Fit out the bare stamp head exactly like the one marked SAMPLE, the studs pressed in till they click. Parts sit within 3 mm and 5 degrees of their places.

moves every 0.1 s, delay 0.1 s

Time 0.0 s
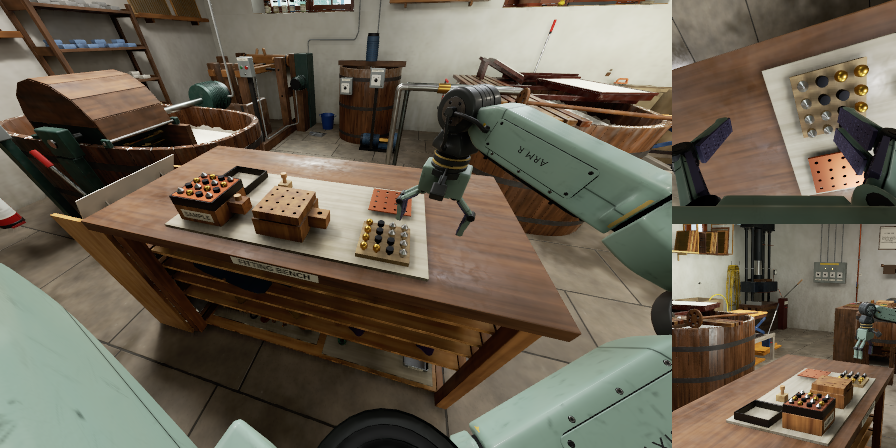C539 R553584351500600500413500550120e588545270

hold
R500497500
R500492500e500492500
R500487500e500486500
R500487500e501486500
R500494500
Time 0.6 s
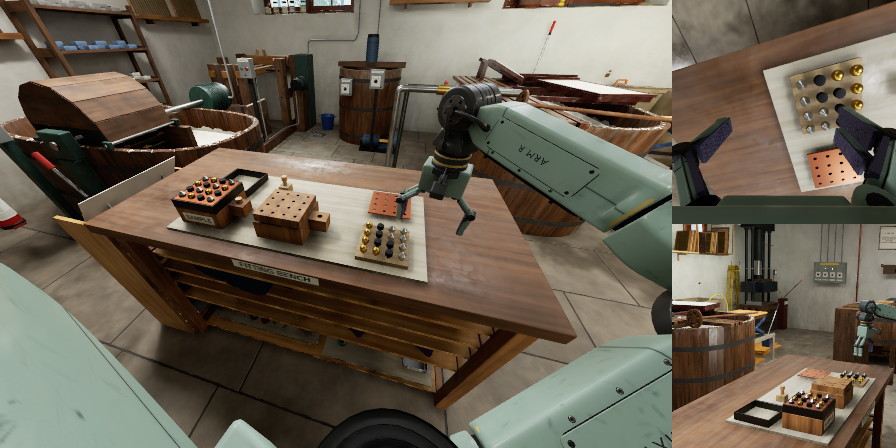C539 R553584351500600500413500550120e588546270

hold
hold
hold
hold
hold
B500502500
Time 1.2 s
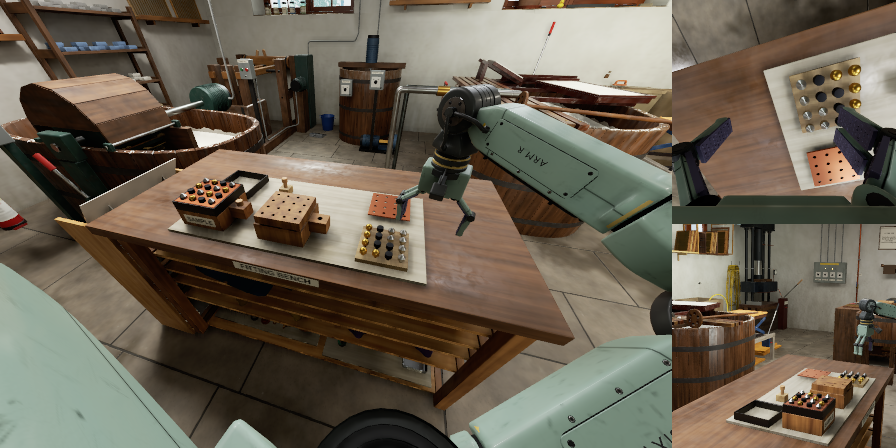C539 R553584351500600500413500550120e588546270

B500507499
B500512498
B500517498
B500521497
B500525496
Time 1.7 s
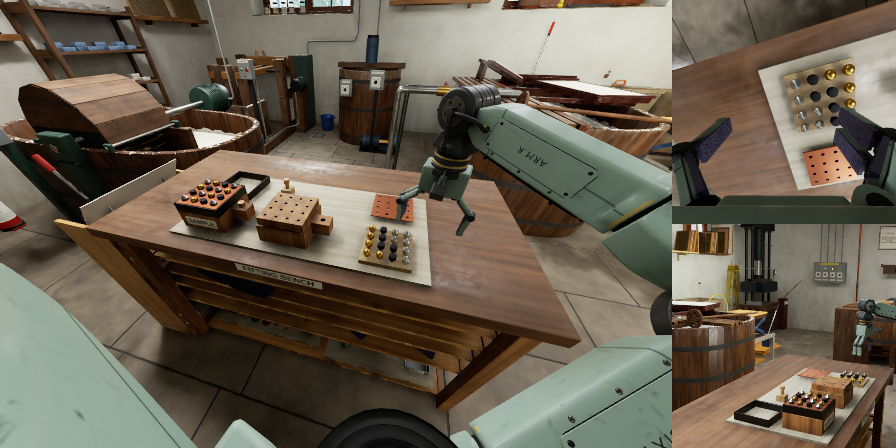C539 R553584351500600500413500550120e588546270

B500528496
B500532495
B500535495
B501539494
B501541494
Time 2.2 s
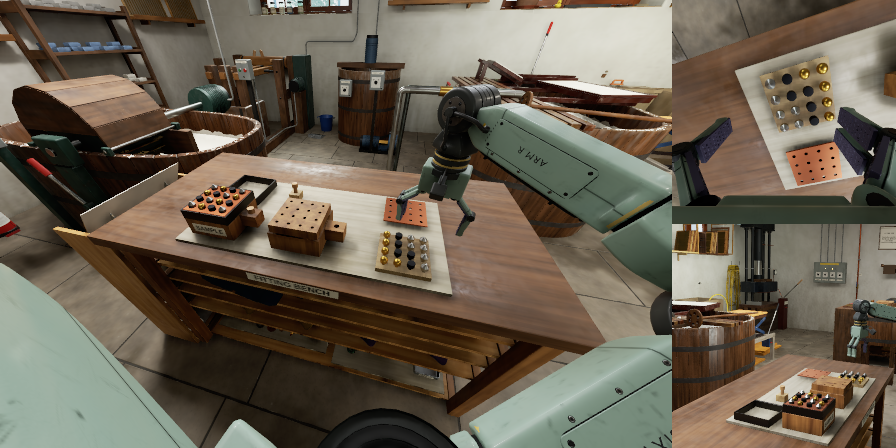C539 R553584351500600500413500550120e587546270

B500542494
B500543494
B500543494
B501545494
B500544494
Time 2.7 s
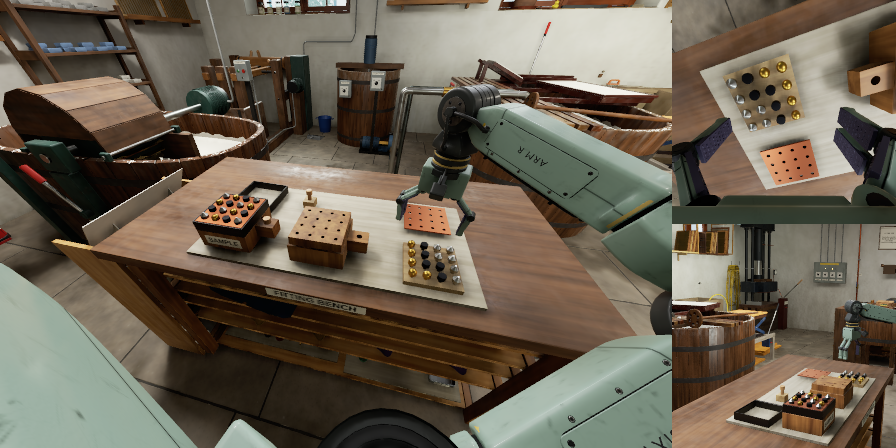C539 R553584351500600500413500550120e587546270

B500542494
B500540494
B501538494
B501536495
B500534495
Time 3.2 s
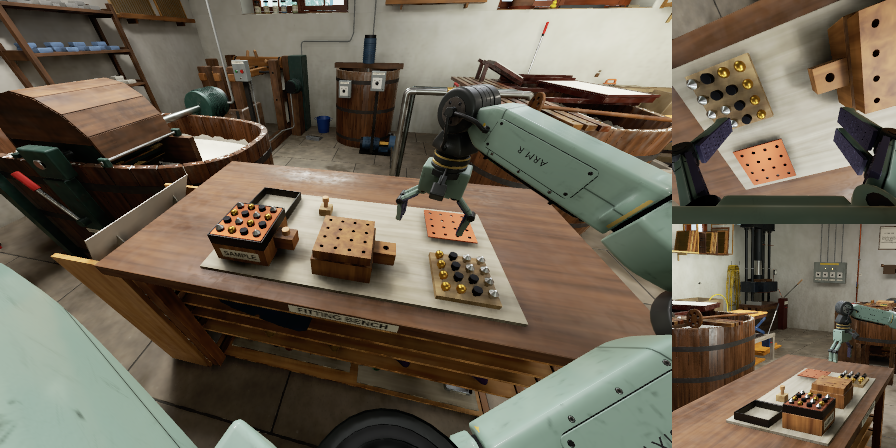C539 R553584351500600500413500550120e588546270

B500529496
B500526496
B500522497
B500518497
B500513498
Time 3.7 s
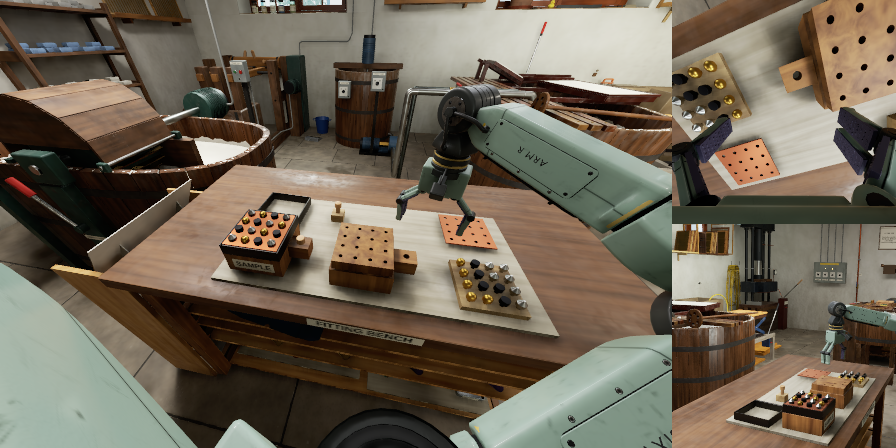C539 R553584351500600500413500550120e588546270

B500508499
hold
hold
hold
R502496500500506500500
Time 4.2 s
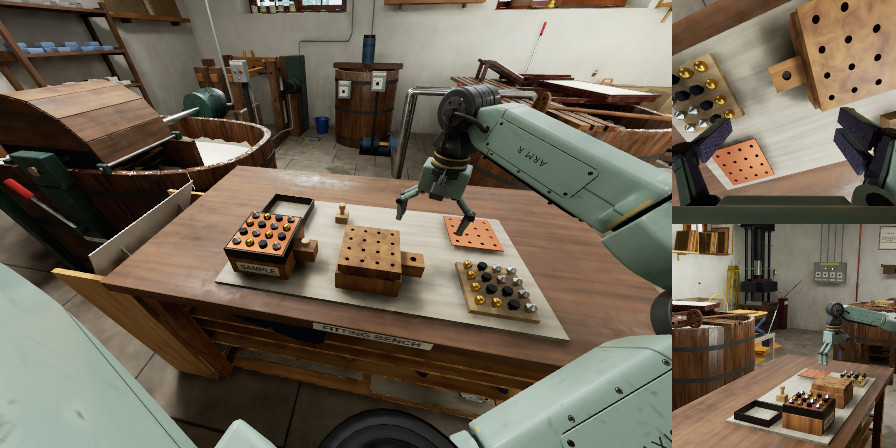C539 R553584351500600500413500550120e588546270

R505490500500514500500
R510481499500526500500
R514473499501538500500
R516470499501545500500e493482492
R516471498501547501500e495487494
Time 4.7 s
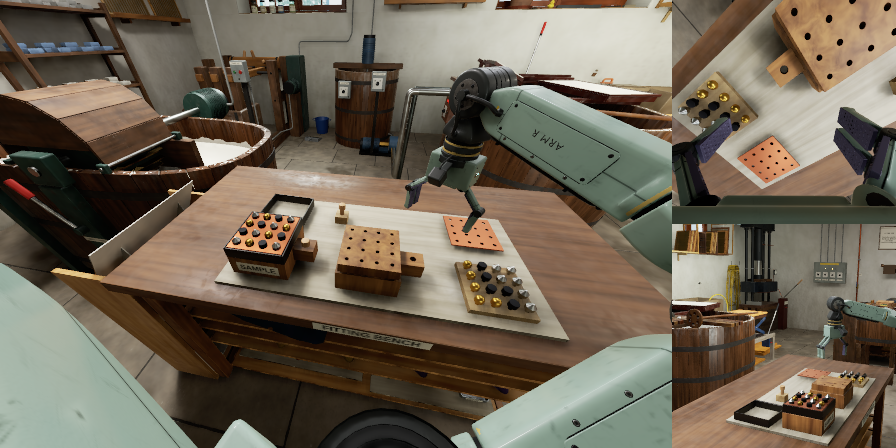C539 R557577350500600501437500578120e585539268

R517474499502549501500e495488493
R518477499503549500500e497493494
R517481499504548501500e499496493
R517485499505548502500e502500492
R517488499506549503500e502498488
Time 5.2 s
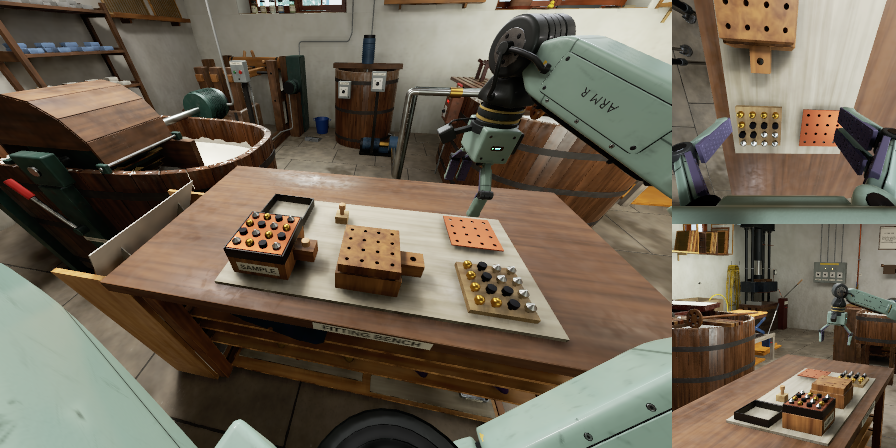C539 R566563350501600505521495598120e584534264

R517492499507547504500e505503488
R517495499508547505500e506504486
R518499500509548506500e509510486
R517502500510547507500e509511482
R517505499512547508500e511516479
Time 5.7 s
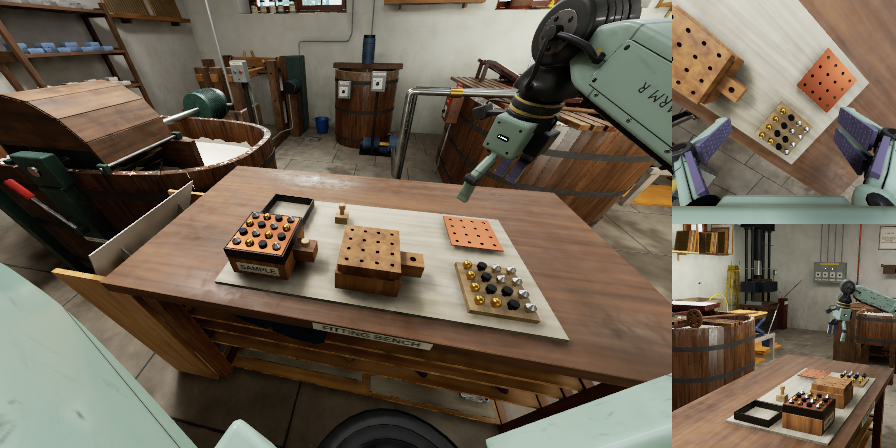C539 R575559350502598518590490543120e586537258

R516507499514545510500e512519477
R517510500516545513500
R517514500517544515500
R517517500518543516500
R516520500519541519500
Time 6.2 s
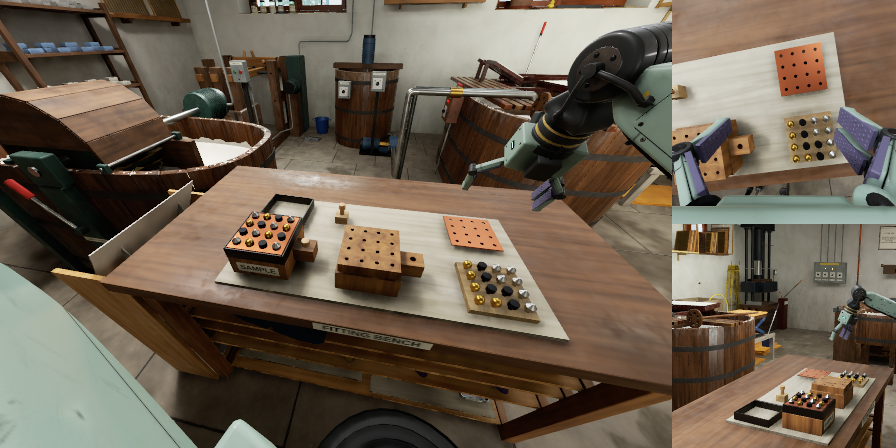C539 R584564350506592539591511460120e592545244

R516522500521539521500
R516525500523536523500e506537461
R516527500524533524500e504542462
R515528499524530525500e501546464
R513526499523526524500e499548470
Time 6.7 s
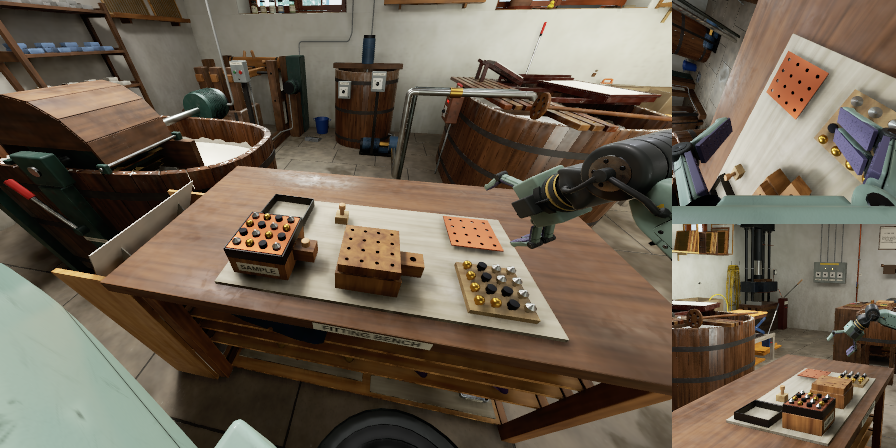C539 R593577350510573567532562428120e595561223

R510520500518519519500
R506512500511511511500
R503506500505506505500
hold
R500501500
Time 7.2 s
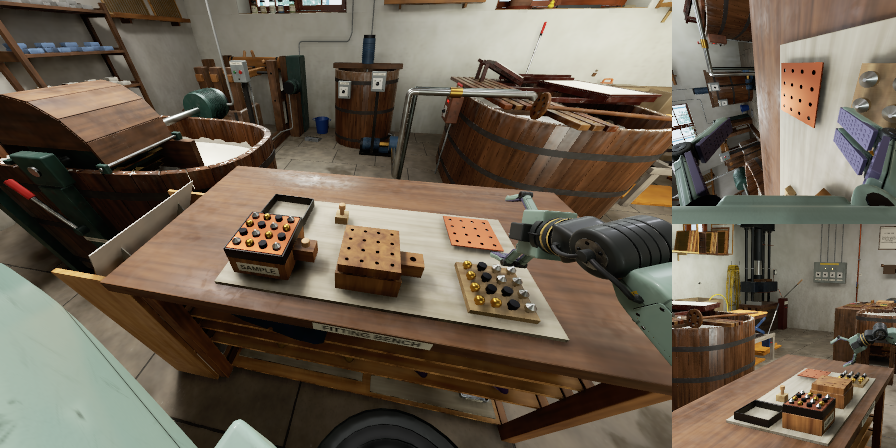C539 R598586350514556582491583445120e594578213

hold
hold
hold
R501508508500500500470
R503517517499500501500
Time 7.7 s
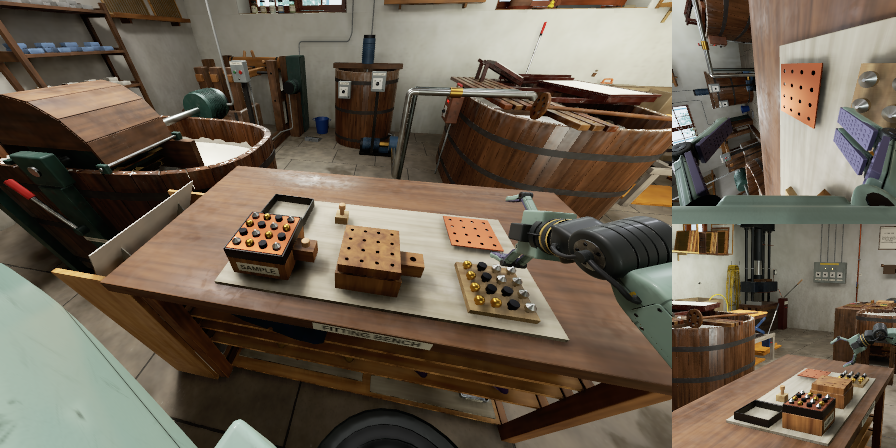C539 R598586350514556582491583445120e594578213

R506528528498500501500
R506533533498500500500
R505532527498500500500
R503526518
R503517512502501499500
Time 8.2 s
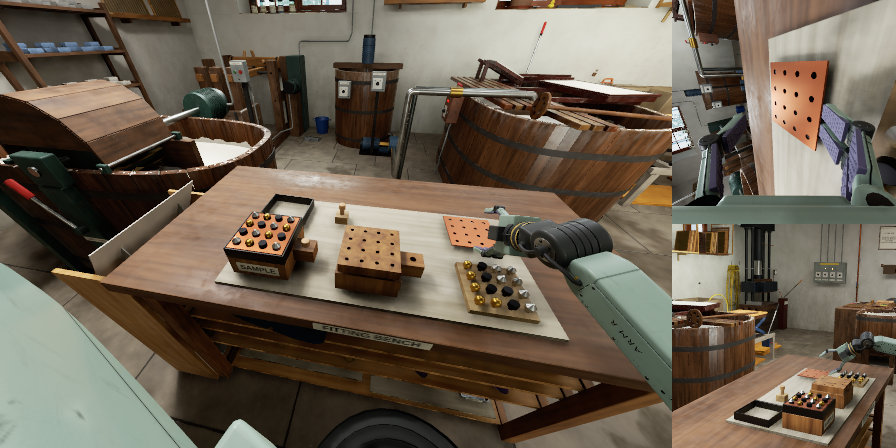C539 R600601364513559580490581442090e598582226

R502511513504500499500
R503506516506500499500
R504502519508500498500e500514511
R504500521509500498500e500515511
R503499522510500498500e500516511
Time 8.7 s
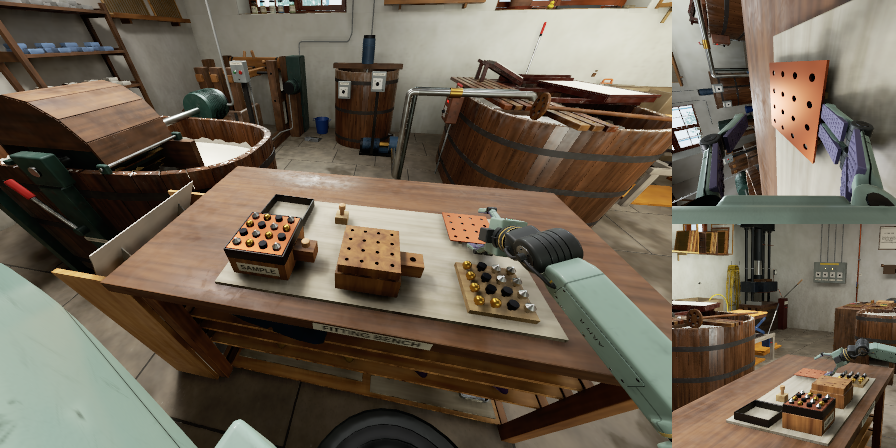C539 R602605372515551585492586450090e598590231

R504498521509500499500e499519512
R504498521509500499500e498520515
R504499519507501499500e498517513
R503500515505501499500e498514512
R502499509504500499500e499507506
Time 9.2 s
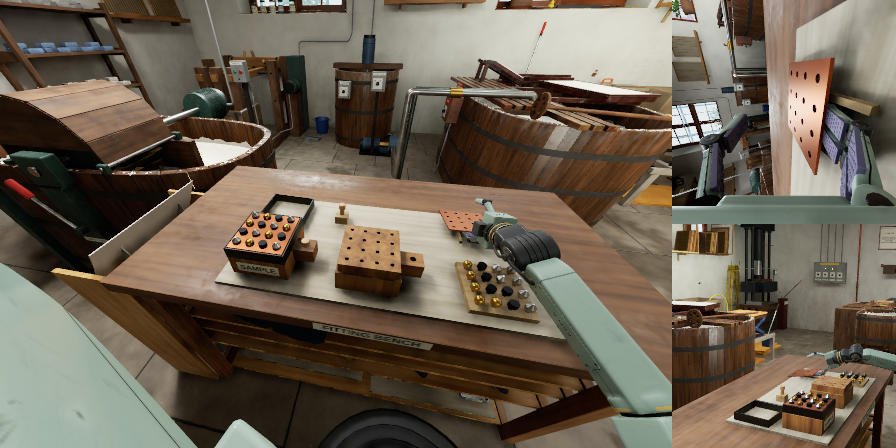C539 R603604383516537591493593463090e597598238

R500499503502500499500e500502500
Re500501500
hold
R500499500500500500460
R500499500500500500460
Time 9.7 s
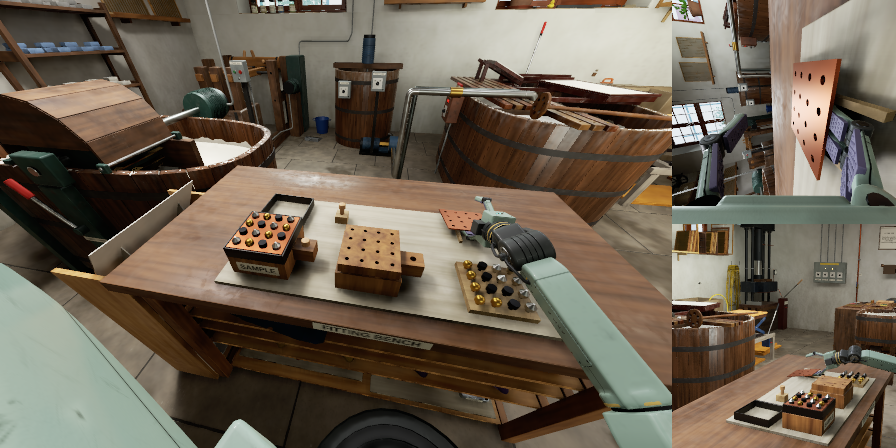C539 R604604385516535592494594465090e597600239

R500500500500500500460
R500500500500500500460
R500500500500500500460
R500499500500500500460
R500499500500500500460
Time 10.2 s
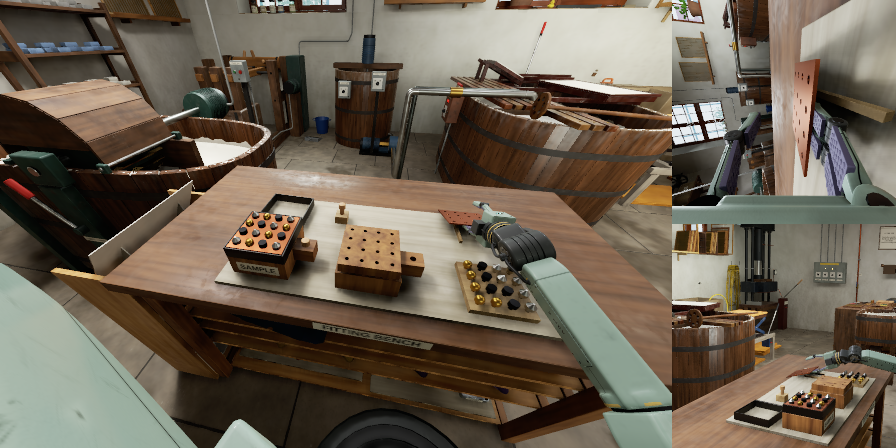C539 R604604385516535592494594465054e597600239

R500499500500500500460
R500499500500500500460
R500499500500500500467
hold
R500499500501500500500
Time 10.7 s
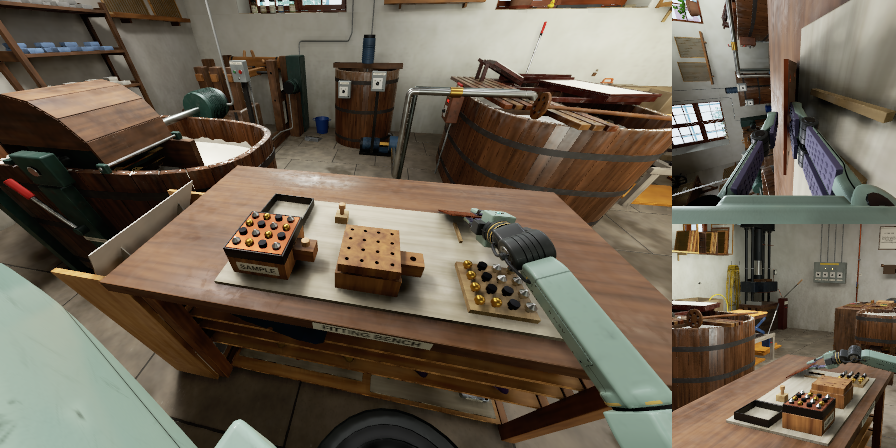C539 R604604385516536592494593465010e597599240

hold
hold
hold
hold
R500496499
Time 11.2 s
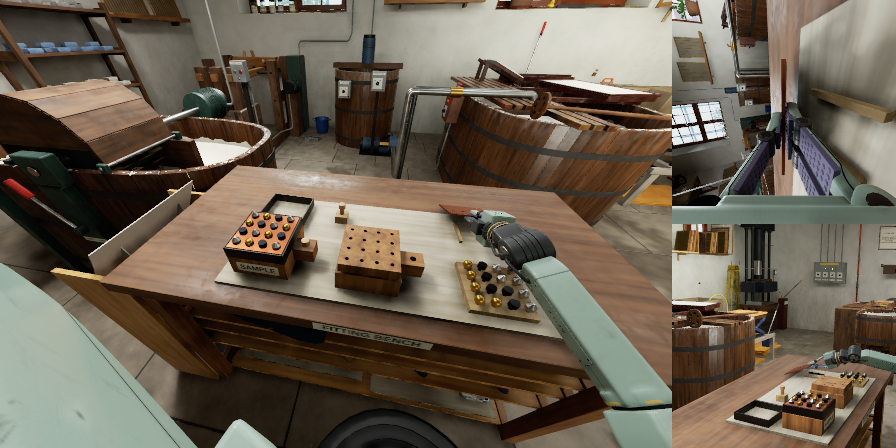C539 R604604385516536592494593464004e597599240

R500486499
R499475498501499500500
R495464494502495500500e504473492
R490457487503490500500e503468484
R481463477503483500500e499480476
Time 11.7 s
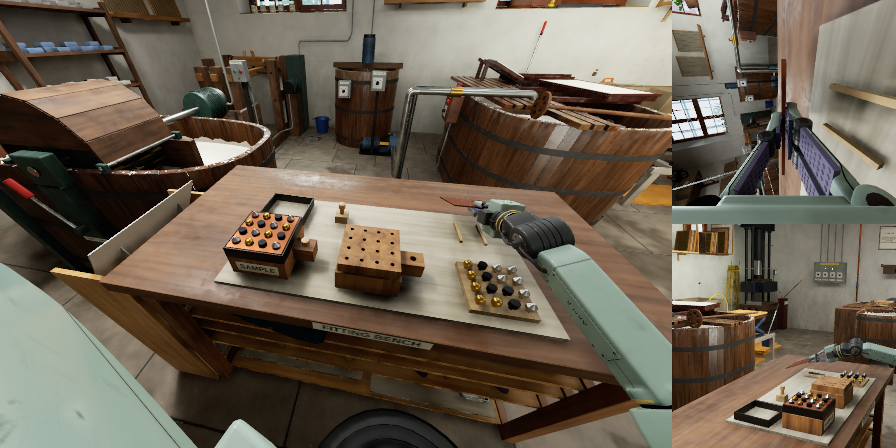C539 R602593383510536593495593464004e598592239

R472472471503479501500e497499476
R470483474504477501500
R470491478504476502500
R470492481504475502500
R466495480504475502500
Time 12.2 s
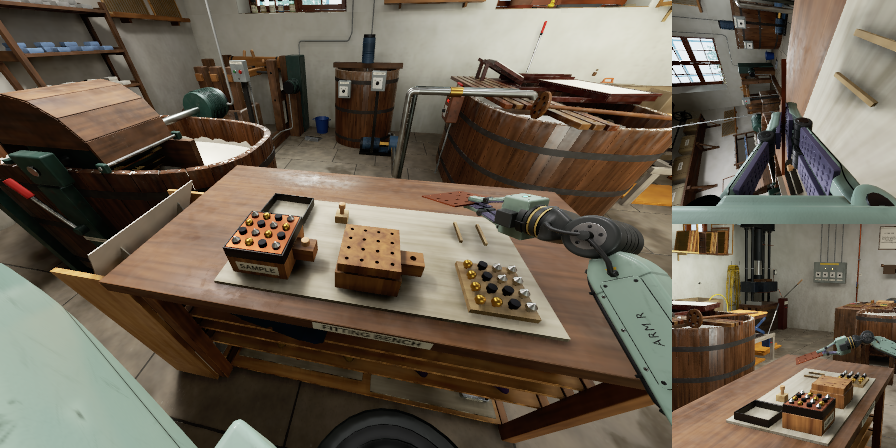C539 R588583370471533590507594467004e597593230

R461497478504473502500
R458498476504472502500
R458498476504473502500
R457498475503473503500
R458498475503473503500
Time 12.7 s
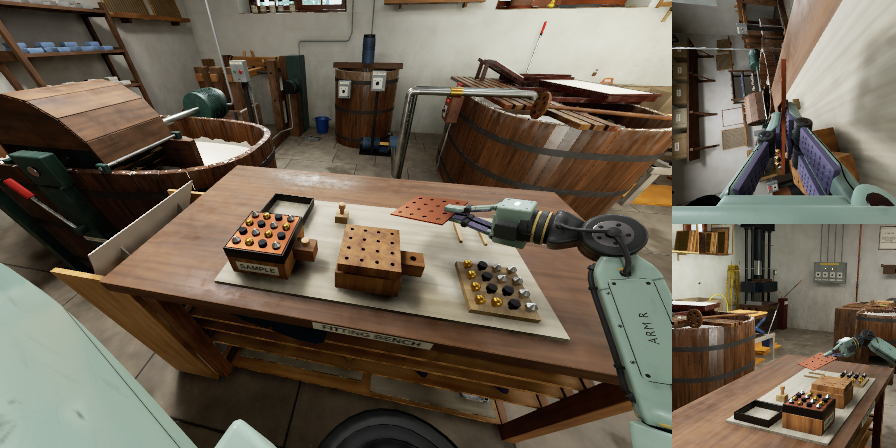C539 R567581357430529566519596479004e596605237

R458499475503472503500
R458499475503472503500
R459499476503474503500
R467498480502479503500
R478499486501485502500
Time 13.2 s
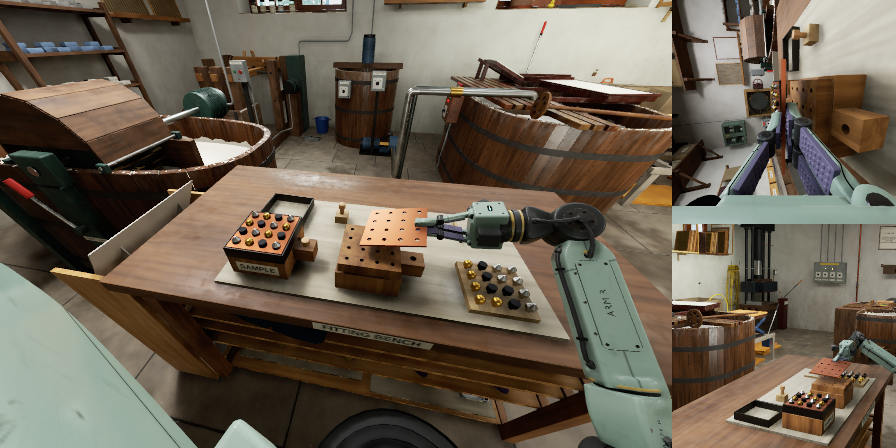C539 R546581344406524526523597493004e595609249

R489499492501492502500
hold
hold
hold
R500499500500500502500e501496496
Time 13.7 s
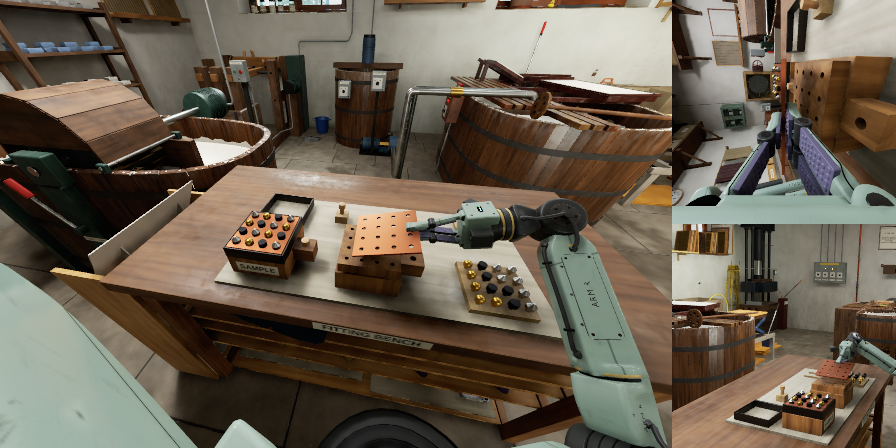C539 R542581342404524516523597496004e594610252

Re506481489
Re510468484
Re510464483
Re508462485
Re506461487
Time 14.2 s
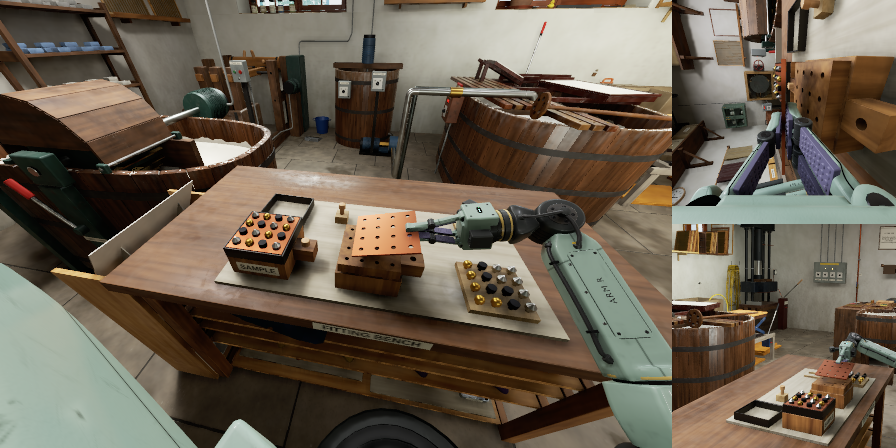C539 R541581342404523516522597496004e597598247

Re504460489
Re502462492
Re500461494
Re498461495
Re496461497
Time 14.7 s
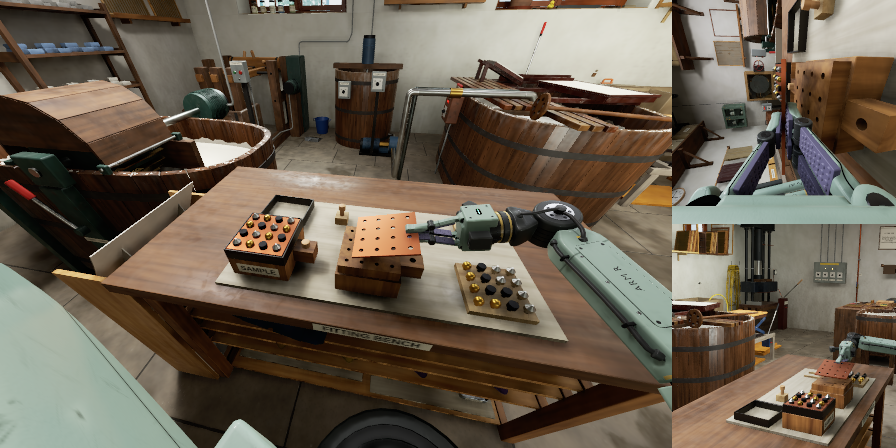C539 R542583342404523516522597496004e599579242

Re495467499
hold
hold
R500499500
hold
hold
